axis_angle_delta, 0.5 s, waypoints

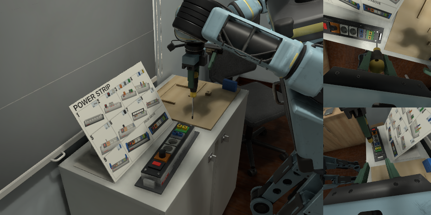R 359 -271 250, 21 76 -62, 96 -27 0, 46. L 382 -113 246, 1 -1 -100, -26 -96 0, 33. Base. Camera 270 922 753, 19 -84 -51, -98 -21 -2

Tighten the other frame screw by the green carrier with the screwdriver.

right position: 0.0 0.0 0.0
left position: 0.0 0.0 0.0; rotation: 0.00 0.00 1.00 60.4; gripper: 0.0
base: 0.0 0.0 0.0
